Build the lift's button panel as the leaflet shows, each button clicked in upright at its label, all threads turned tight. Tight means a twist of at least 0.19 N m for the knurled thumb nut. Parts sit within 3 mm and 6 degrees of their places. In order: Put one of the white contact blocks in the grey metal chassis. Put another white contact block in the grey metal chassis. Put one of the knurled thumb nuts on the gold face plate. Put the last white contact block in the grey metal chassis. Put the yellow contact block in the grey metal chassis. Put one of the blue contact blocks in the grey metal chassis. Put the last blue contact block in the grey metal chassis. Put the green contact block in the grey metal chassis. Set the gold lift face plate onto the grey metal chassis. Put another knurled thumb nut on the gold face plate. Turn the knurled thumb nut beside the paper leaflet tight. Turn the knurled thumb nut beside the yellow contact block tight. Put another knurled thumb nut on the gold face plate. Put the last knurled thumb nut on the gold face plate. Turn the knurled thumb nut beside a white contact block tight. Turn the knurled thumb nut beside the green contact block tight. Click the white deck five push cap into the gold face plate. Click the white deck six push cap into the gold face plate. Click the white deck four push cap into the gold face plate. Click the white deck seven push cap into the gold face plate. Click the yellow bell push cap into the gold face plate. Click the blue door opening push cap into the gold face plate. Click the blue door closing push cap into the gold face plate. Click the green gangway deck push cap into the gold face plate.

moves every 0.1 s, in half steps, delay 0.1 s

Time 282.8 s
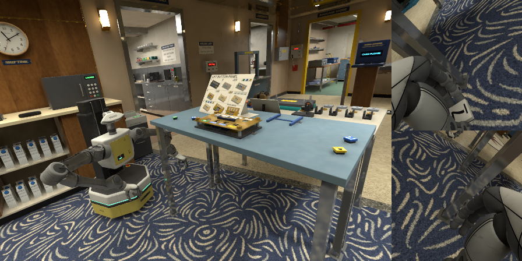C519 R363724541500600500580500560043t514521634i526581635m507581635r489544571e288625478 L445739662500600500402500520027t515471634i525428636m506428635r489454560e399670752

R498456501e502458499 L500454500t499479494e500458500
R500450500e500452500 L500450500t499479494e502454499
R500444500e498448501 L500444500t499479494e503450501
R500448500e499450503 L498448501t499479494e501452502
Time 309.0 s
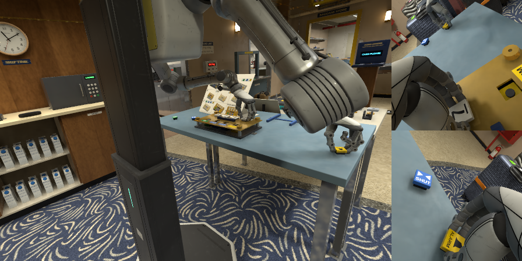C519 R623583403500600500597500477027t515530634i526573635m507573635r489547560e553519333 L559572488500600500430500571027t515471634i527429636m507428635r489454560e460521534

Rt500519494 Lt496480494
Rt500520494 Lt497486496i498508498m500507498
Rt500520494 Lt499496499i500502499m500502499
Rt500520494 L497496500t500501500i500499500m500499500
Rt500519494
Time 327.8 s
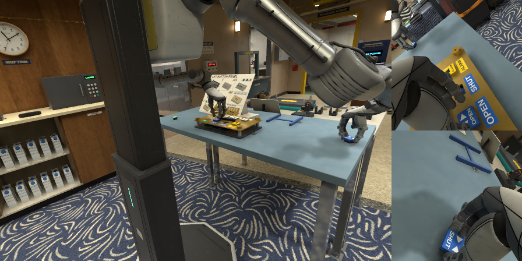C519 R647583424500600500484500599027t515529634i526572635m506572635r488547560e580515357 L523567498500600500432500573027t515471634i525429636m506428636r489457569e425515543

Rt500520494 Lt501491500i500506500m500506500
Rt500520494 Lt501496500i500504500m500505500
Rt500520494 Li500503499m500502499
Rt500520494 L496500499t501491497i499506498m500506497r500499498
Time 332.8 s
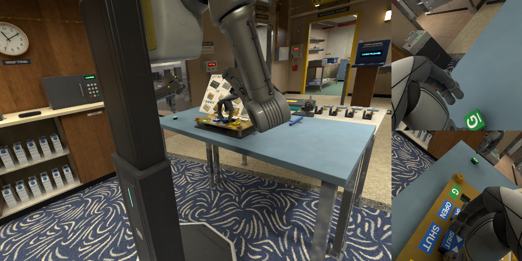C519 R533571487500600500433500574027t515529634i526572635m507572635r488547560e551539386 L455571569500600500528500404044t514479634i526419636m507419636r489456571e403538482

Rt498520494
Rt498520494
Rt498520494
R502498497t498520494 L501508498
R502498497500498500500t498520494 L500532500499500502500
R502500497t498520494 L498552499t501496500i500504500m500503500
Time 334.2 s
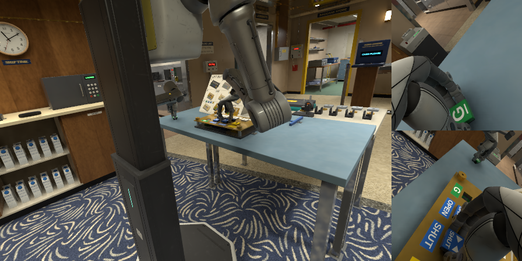C519 R534572487500600500432500574027t515529634i526572635m508572635r488547560e551539386 L455583569500600500528500404028t515472634i525429635m507428635r489456570e404539479

Rt498520494 Lt502478493i499511497m500510496r500500497
Rt498520494 Lt502478493r500500497
Rt498520494 Lt502479493r500500497
Rt498520494 Lt502479494r500499497
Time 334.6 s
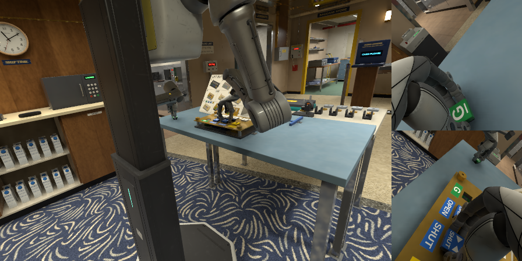C519 R534572487500600500432500574027t515529634i525572635m508572635r488547560e551539386 L455583569500600500528500404026t515471634i526429635m507428635r489456565e404539479

Rt498517496i499491498m499492497 Lt502479494r500499497
Rt499507498i500496499m500496499 Lt502479494r500499497
R500498497t500499500i500501500m501500500 Lt502479494
Rm500501500 Lt502479494r500499498
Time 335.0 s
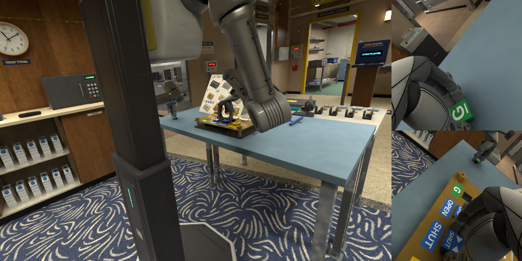C519 R534572487500600500432500574027t515529634i525572635m507572635r488547560e551539386 L455583569500600500528500404027t515471634i526429635m507428635r489455562e404539479

Lt502478494
R501498498t500499500i500501500m500501500 Lt502478494r500499499
R501496498t500498500i500502500m500502500 Lt502478494
R498484499t500497500i500503500m500503500 Lt502479494
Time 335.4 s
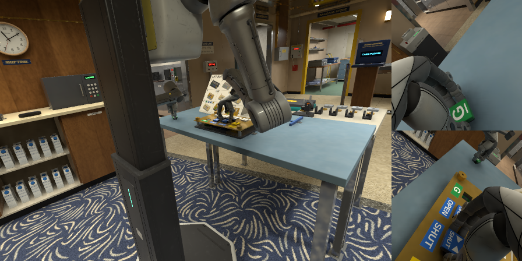C519 R534572487500600500432500574031t515527634i525574635m508574636r488547560e551539386 L455583569500600500528500404026t515471634i526429635m507428635r489454560e404539479

R494468501t500501500i501500500m499498500r501497508 Lt502479494
R494468501t501505500i501500500m499494500r501497511 Lt502478494
R497478500t501508501m499490500 Lt502478494
R498490499t502510501i499501500m500489500 Lt502478494i498511497
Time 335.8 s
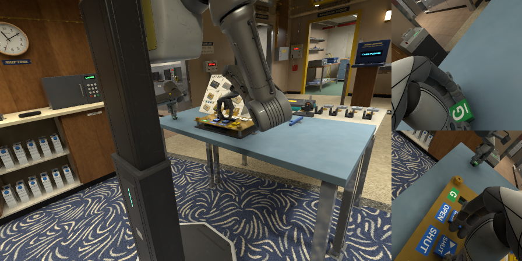C519 R533567487500600500432500574031t515527634i526576635m507573636r489544567e552538387 L455583569500600500528500404026t515471634i526429635m507428635r489453560e404539479

R500494497t501509500m500494500 Lt502478493
Rt501504500m500496500 Lt502478493
Rt500502499i500499500m500498499 Lt502478494m499510497
R500502497t501509497i500494499m500494498r500500498 Lt501479494
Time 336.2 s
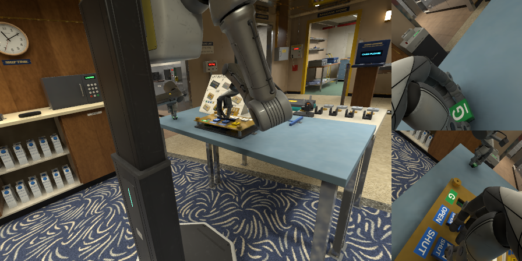C519 R533566487500600500432500574016t516538635i525576635m507563636r489544571e552538388 L455583569500600500528500404026t515471634i526429635m507428635r489453560e404539479

Rt500502500i500498500m500499500r500499500 Lt501479493
R500506497i500496500r500500501 Lt501479493m500510496
R500510497i500494501 L500496497t501479494
R500514497i500491500m500501500 L500476497t501479494
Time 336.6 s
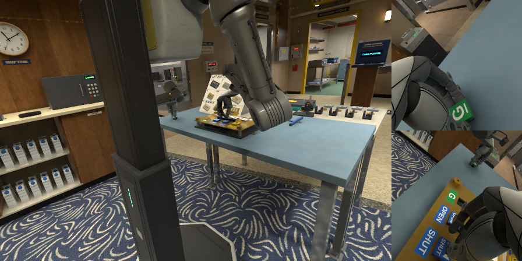C519 R533567487500600500432500574010t517541634i525573635m507561635r489543571e552538387 L455583569500600500528500404026t515471634i526429635m507428635r489453560e404539479

R498516499t500503499i500499499m500499499 L502450497500502500500t501479494e495498514
R498520499t501511497i500498499m500495498r500500497 L516424485500520500500t501479494e477490518
R500522497t500499500i500496500m500501500r500500499 L533408465500544500500t501478494e455482521
R500524497r500500501 L550420445500570500500t501478493e435470521
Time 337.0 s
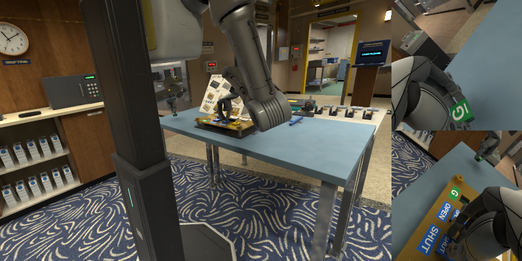C519 R533570488500600500432500574005t517541634i525567635m507559634r489544571e552538387 L457574568500600500523500403026t515471634i526429635m507428635r489453560e402538481

R498530499t499496501 L564446433498586499500t501478493e423462527
R498530499i500496500 L571470428498596499500t501478493
R500532497t499496502i500496500m500501501 L574484427498598499500t501479494
L572492429498598499500t501479494
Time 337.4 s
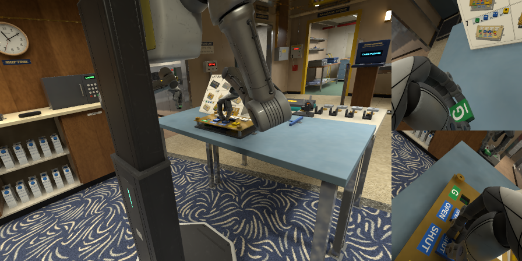C519 R533570488501600500433500574005t517541633i526564636m507561635r489544572e552538387 L468561556499600501468500405026t515471634i526429635m507428635r489453560e388531486

Rt499496502i500496499 L574496428496598499500t501479494
R501526496 L574500427496598499500t501479493
R501516496t499495502i500497499m500503501 L575500429497598498500t501479493
R501504496t498490502i500501499m500507501e492504494 L575500429497598498500t501479494
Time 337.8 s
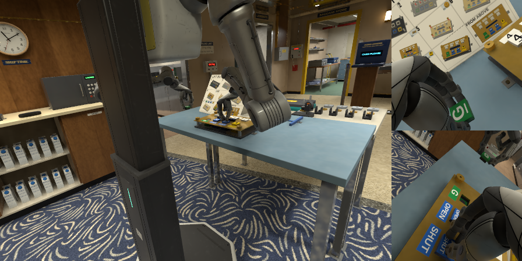C519 R533570488501600500433501574005t517541634i526563636m507561635r489544572e552538387 L482560541499600501415499447026t515471634i526429635m507428635r489453560e379520503

R501492496t498487501i500506499m500510501 L574498428497598498500t501479494
R501472496t498485501i500506498m501509500 L572500424497598498500t501479494
R502452494t499493500i500505500m500503500 L572504424497598498500t501479494
R521444475503502500500t500502499m500499499 L570512425496596499500t501478494
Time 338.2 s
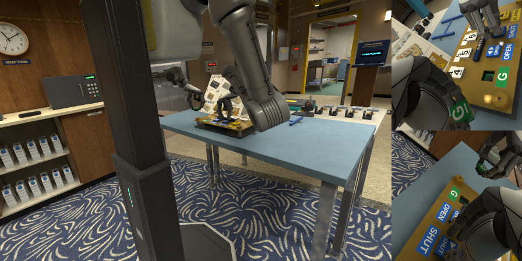C519 R533568488500600499433501574023t515529635i526567635m507571636r489544572e551539388 L497561526499600501401499513026t515471634i526429635m507428635r489453560e386510529

R542448454500504500500i500502501m500499500 L567520430497592500500t501478494e625484587
R566462432500506500500t500499499i500505500m500503500 L550532445497570500500t501478494
R578480418500508500500t499494500i500508500m500507500e528480421 L532542464497542498500t501478493
R584492410500508500500t499491500i500510500m500510500e525476412 L513534482498520499500t501478493
